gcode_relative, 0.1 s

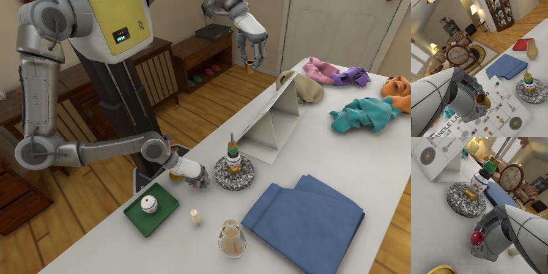R 516 -246 812, 0 0 -100, 96 30 0, 31, tips 14 25 134, 26 72 135, 7 72 135, -11 47 60. L 586 83 1145, 0 0 -100, -96 30 0, 20, tips 16 -33 133, 26 -71 135, 8 -68 136, -11 -47 60. Camera 848 -564 1492, -44 56 -70, 85 51 -12

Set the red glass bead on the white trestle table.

T1 G91 G1 X0.1 Y-0.1 Z-1.7 A0.0 B0.0 C0.0 S16.0
T2 G91 G1 X0.0 Y0.0 Z0.0 A0.0 B0.0 C0.0 S5.6
